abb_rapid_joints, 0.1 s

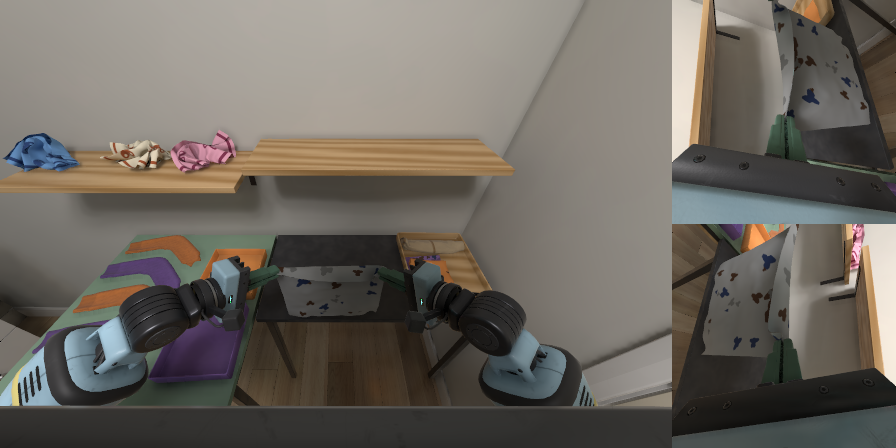R joints 11 26 -18 137 34 -58 -92, 406 -109 261, 69 61 -39, 30 26 92, 2. L joints 16 47 -25 138 37 -46 -78, 405 141 269, 68 -62 -40, -29 28 -91, 2. Torso joints 508. Base. Head 0 42. Camera 109 0 680, 74 0 -67, 0 -100 0
T_ROB_R: MoveAbsJ [10.7,26.3,-18.2,137.1,34.2,-58.2,-92.2], vmax, fine, tool0;
T_ROB_R: g_MoveTo 1.9;
T_ROB_L: MoveAbsJ [16.4,47.1,-25.0,137.9,36.8,-46.3,-77.5], vmax, fine, tool0;
T_ROB_L: g_MoveTo 1.9;
Set_torso [508.2];
Set_base [0.0,0.0,0.0];
Set_head [0.1,42.0];

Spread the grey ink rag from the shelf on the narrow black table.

T_ROB_R: MoveAbsJ [6.7,26.5,-18.9,137.8,31.6,-56.5,-92.3], vmax, fine, tool0;
T_ROB_R: g_MoveTo 3.4;
T_ROB_L: MoveAbsJ [12.1,46.4,-24.9,139.5,32.2,-46.5,-76.6], vmax, fine, tool0;
T_ROB_L: g_MoveTo 3.4;
Set_base [0.0,-0.1,0.0];
